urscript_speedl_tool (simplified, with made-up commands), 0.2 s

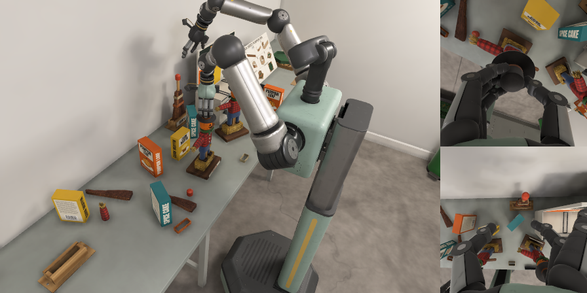R -117 611 1466, -39 91 17, 44 2 90, 62, tips 0 -41 145, 23 102 129, 0 39 147, -23 102 129. L -13 759 1168, 2 100 -1, 6 1 100, 35, tips 0 25 144, 23 -16 145, 0 -28 147, -23 -16 145. Base. Camera 1095, 4 63 77, 100 -6 0

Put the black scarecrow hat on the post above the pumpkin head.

right: speedl(in_tool([0.000, 0.000, 0.000, 0.00, 0.00, 0.00]), a=5)
right: rq_move(129)
right: set_thumb([0.000, 0.000, 0.000])
right: set_index([0.000, 0.000, 0.000])
right: set_middle([0.000, 0.000, 0.000])
right: set_ring([0.000, 0.000, 0.000])
left: speedl(in_tool([-0.001, 0.002, 0.000, -0.03, -0.01, 1.67]), a=5)
left: rq_move(214)
left: set_thumb([0.000, 0.005, 0.001])
left: set_index([0.000, 0.000, 0.000])
left: set_middle([0.000, 0.000, 0.000])
left: set_ring([0.000, 0.000, 0.000])
set_base([0.000, 0.000, 0.00])
